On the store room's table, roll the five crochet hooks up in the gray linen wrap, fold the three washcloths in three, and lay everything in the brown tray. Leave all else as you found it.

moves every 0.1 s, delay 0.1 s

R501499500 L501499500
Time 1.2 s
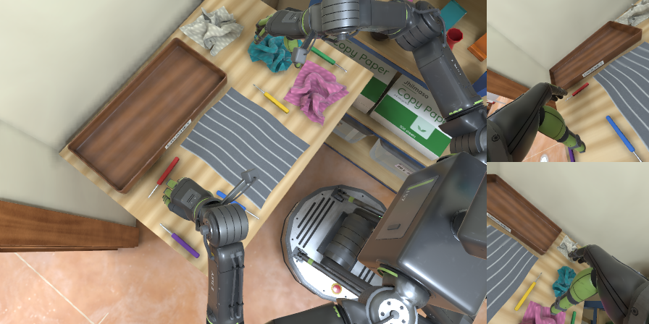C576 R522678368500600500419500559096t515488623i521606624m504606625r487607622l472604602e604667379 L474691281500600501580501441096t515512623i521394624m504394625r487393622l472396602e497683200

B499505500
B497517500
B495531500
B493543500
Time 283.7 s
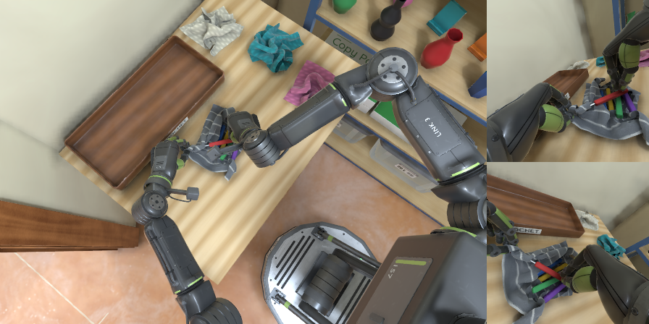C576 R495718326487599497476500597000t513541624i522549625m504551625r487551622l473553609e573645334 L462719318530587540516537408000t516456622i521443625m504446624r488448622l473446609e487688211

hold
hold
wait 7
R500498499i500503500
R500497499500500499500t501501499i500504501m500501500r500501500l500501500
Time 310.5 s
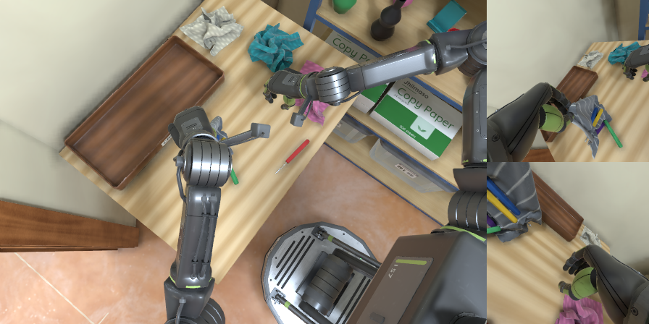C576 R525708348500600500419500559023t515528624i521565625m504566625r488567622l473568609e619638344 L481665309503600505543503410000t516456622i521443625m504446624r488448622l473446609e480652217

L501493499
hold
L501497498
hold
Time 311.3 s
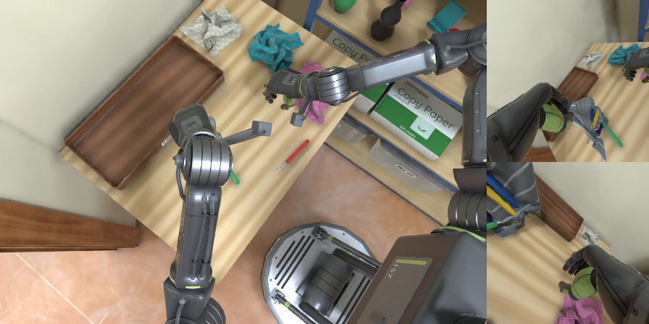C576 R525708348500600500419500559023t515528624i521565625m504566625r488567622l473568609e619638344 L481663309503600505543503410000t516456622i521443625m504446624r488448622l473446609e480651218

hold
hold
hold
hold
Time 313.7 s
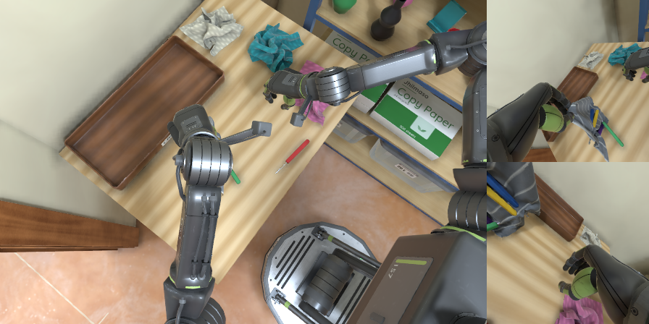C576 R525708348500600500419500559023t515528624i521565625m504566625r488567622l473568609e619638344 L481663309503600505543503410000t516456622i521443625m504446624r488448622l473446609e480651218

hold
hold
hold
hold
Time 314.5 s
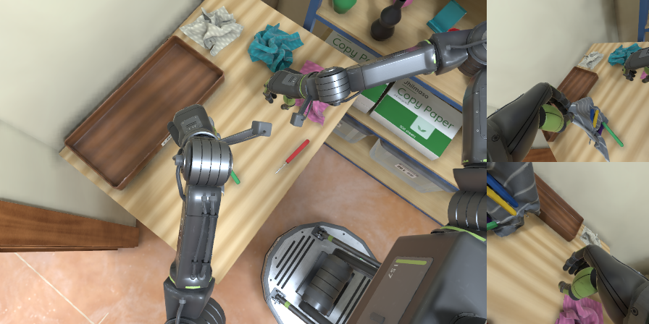C576 R525708348500600500419500559023t515528624i521565625m504566625r488567622l473568609e619638344 L481663309503600505543503410000t516456622i521443625m504446624r488448622l473446609e480651218

hold
hold
hold
hold
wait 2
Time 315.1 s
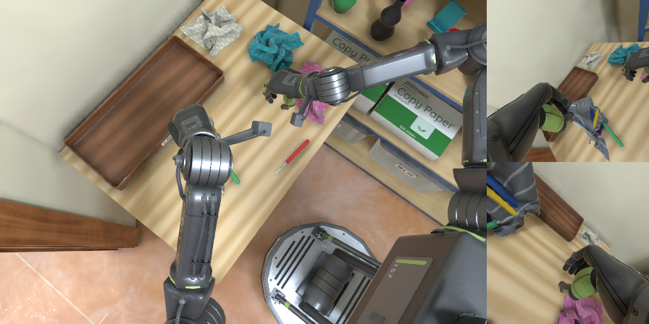C576 R525708348500600500419500559023t515528624i521565625m504566625r488567622l473568609e619638344 L481663309503600505543503410000t516456622i521443625m504446624r488448622l473446609e480651218

hold
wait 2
L500497498
L500494498500499500500
L501492499
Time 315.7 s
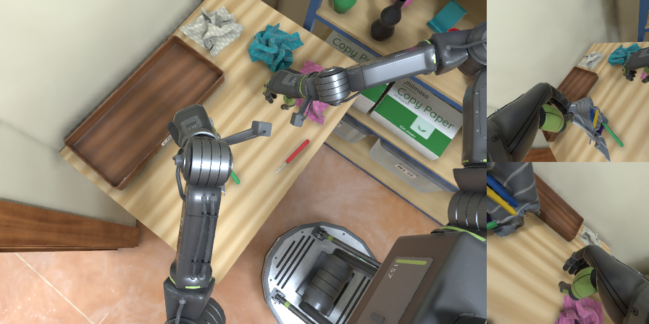C576 R525708348500600500419500559023t515528624i521565625m504566625r488567622l473568609e619638344 L481662309503600505543503410000t516456622i521443625m504446624r488448622l473446609e480651218

L501491499
L500490498
L500488498
L500487498500499500500
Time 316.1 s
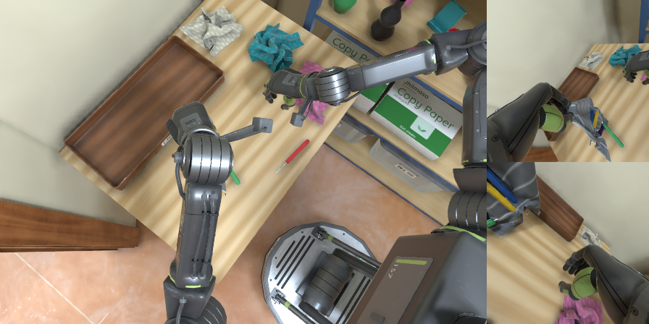C576 R525708348500600500419500559023t515528624i521565625m504566625r488567622l473568609e619638344 L481659309503600504544503410000t516456622i521443625m504446624r488448622l473446609e481648219

L500487498
L501487498
L501487499500499500500
L500487499
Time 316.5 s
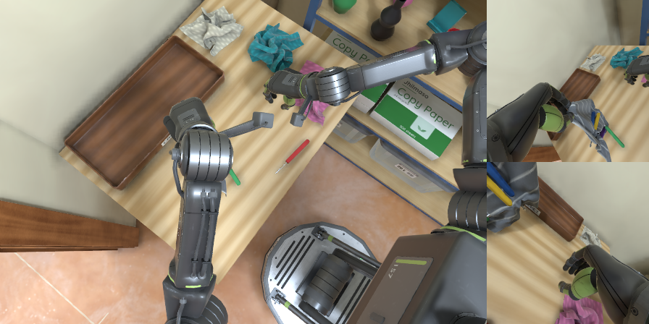C576 R525708348500600500419500559023t515528624i521565625m504566625r488567622l473568609e619638344 L481654309503600504545502411000t516456622i521443625m504446624r488448622l473446609e482645220

L500487498
L500488498
L501489498500499500500
L501490498
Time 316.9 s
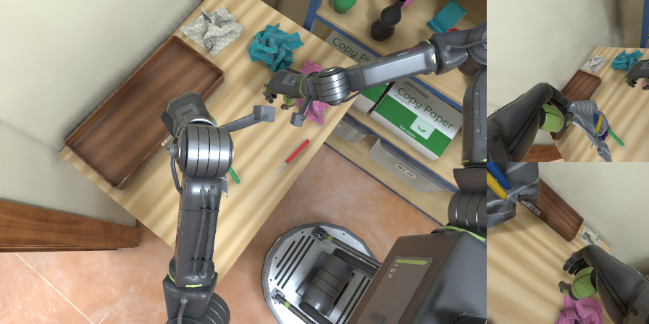C576 R525708348500600500419500559023t515528624i521565625m504566625r488567622l473568609e619638344 L481649309503600504546502411000t516456622i521443625m504446624r488448622l473446609e483642221

L500490498
L500491499
L500493499
hold
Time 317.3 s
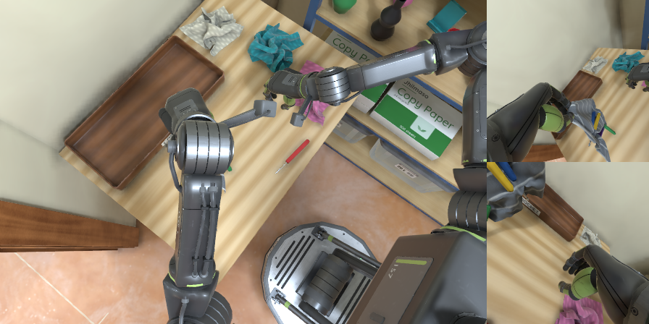C576 R525708348500600500419500559023t515528624i521565625m504566625r488567622l473568609e619638344 L481646309503600504546502411000t516456622i521443625m504446624r488448622l473446609e484640221

hold
L500498498
hold
hold
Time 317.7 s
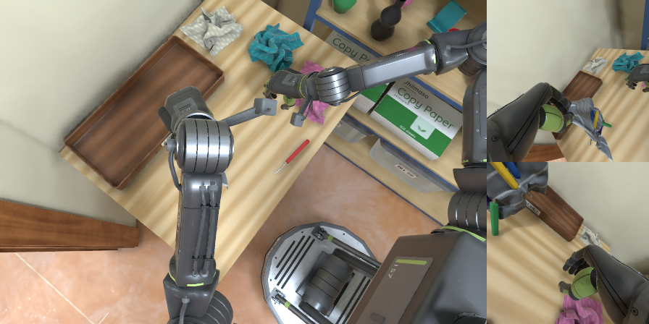C576 R525708348500600500419500559023t515528624i521565625m504566625r488567622l473568609e619638344 L481645310503600504546502411000t516456622i521443625m504446624r488448622l473446609e484639222

hold
hold
hold
hold
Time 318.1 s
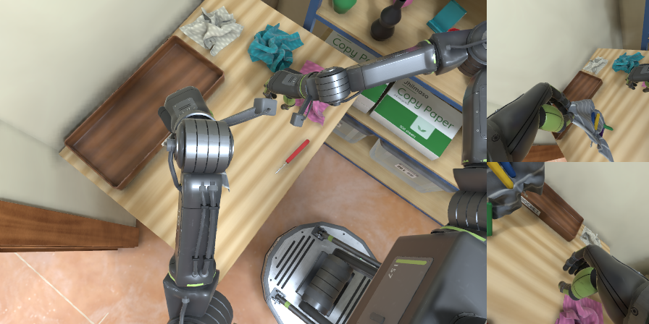C576 R525708348500600500419500559023t515528624i521565625m504566625r488567622l473568609e619638344 L481645310503600504546502411000t516456622i521443625m504446624r488448622l473446609e484639222

hold
hold
hold
hold
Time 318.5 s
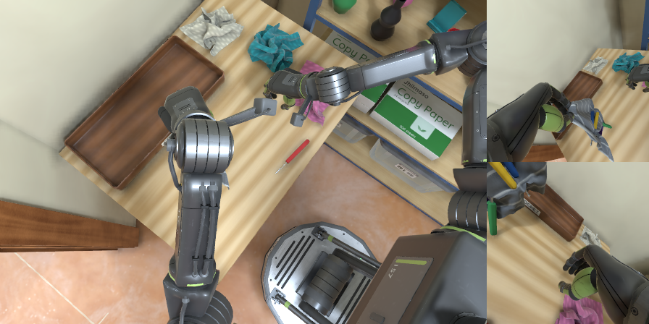C576 R525708348500600500419500559023t515528624i521565625m504566625r488567622l473568609e619638344 L481645310503600504546502411000t516456622i521443625m504446624r488448622l473446609e484639222

hold
hold
hold
hold
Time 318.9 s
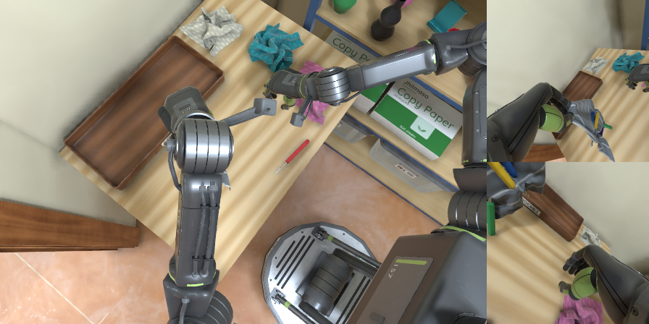C576 R525708348500600500419500559023t515528624i521565625m504566625r488567622l473568609e619638344 L481645310503600504546502411000t516456622i521443625m504446624r488448622l473446609e484639222

hold
hold
hold
hold
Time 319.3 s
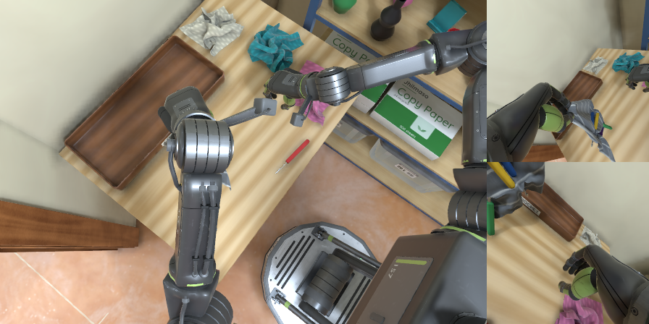C576 R525708348500600500419500559023t515528624i521565625m504566625r488567622l473568609e619638344 L481645310503600504546502411000t516456622i521443625m504446624r488448622l473446609e484639221

hold
hold
hold
hold
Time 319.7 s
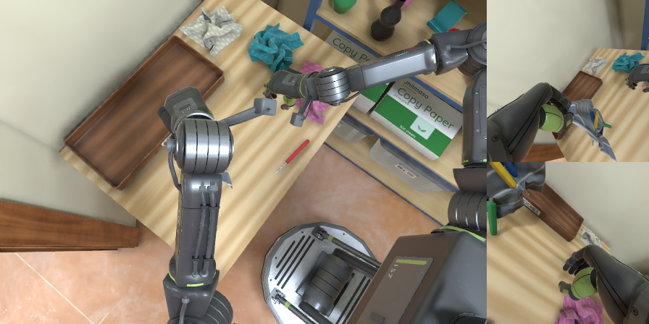C576 R525708348500600500419500559023t515528624i521565625m504566625r488567622l473568609e619638344 L481645310503600504546502411000t516456622i521443625m504446624r488448622l473446609e484639221

hold
hold
R499498497498502501500
R498497496496504504500t500499500i500501500l500501500
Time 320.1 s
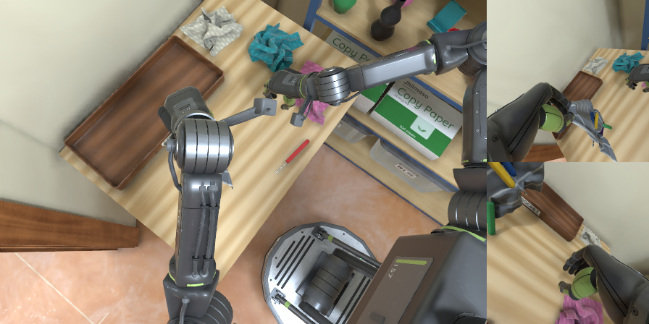C576 R525708348500600500419500559023t515528624i521565625m504566625r488567622l473568609e619638344 L481645310503600504546502411000t516456622i521443625m504446624r488448622l473446609e484639222

R497496494494505506500
R496496493492505507500m500501500r499501500
R495496491491506508500
R494497489490507509500t500499500i500501500m500501500l500501500
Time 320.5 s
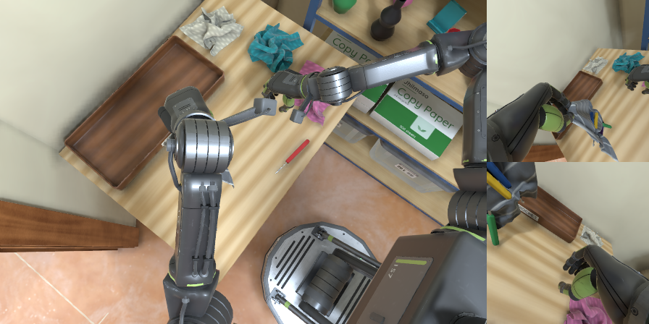C576 R523707346490599490424499565024t515527624i521566625m504566625r488567622l473569609e621640344 L481645310503600504546502411000t516456622i521443625m504446624r488448622l473446609e484639222

R492497487490507510500
R490497485490508511500i500501500m500501500r500501500l500501500
R489498483489508512500
R488498482489508512500t500499500i500501500m500502500r500502500l499502500
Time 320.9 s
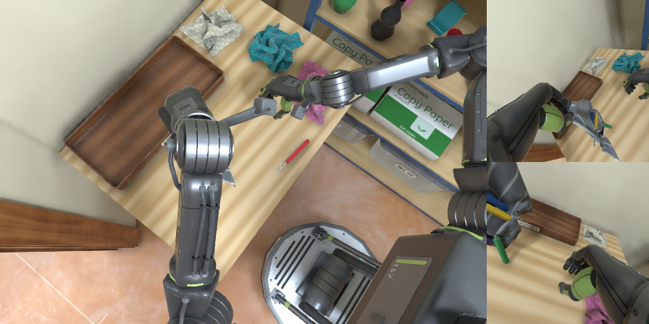C576 R518706340474594477432499573026t515526624i521567625m504567625r487568622l473570609e622643344 L481645310503600504546502411000t516456622i521443625m504446624r488448622l473446609e484639222

R486499480489508513500 L501499498
R484500478490507513500t500498500i500502500
R483500477490507513500l500501500
R482501477490507513500t500498500m500501500r500501500l500501500
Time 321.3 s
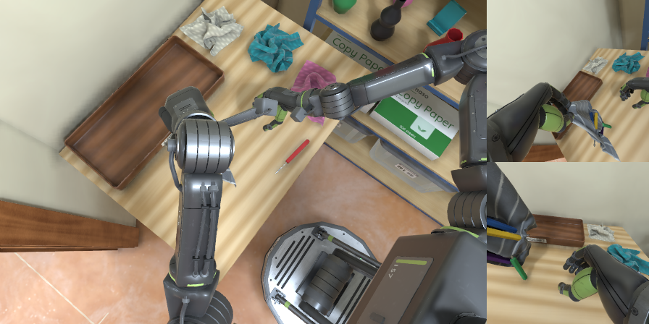C576 R512706333456584468440499580028t515525624i521568625m504569625r487570622l472571609e621647345 L481645309503600504546502411000t516456622i521443625m504446624r488448622l473446609e484639221

R481505477491506512500
R480509478493506511500i500501500m500502500l500501500
R481511481494505510500
R482512484496504508500t500499500r500501500l500501500e486534496
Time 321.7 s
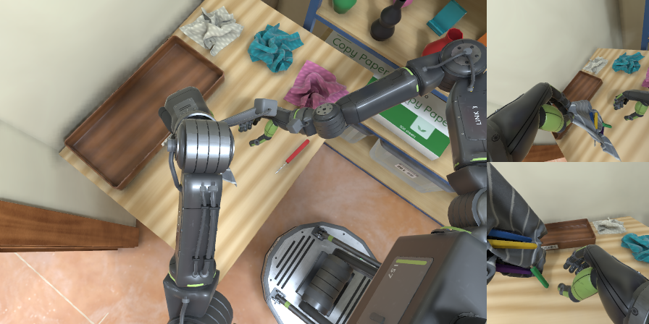C576 R503708323440571463448500585031t515524624i521570625m504570625r487570622l472572609e615656345 L481645309503600504546502411000t516456622i521443625m504446624r488448622l473446609e484639221

R486510487497502506500e494548491
R489508489498502504500e502560485
R495505495499502503500e504548485
Re503524491
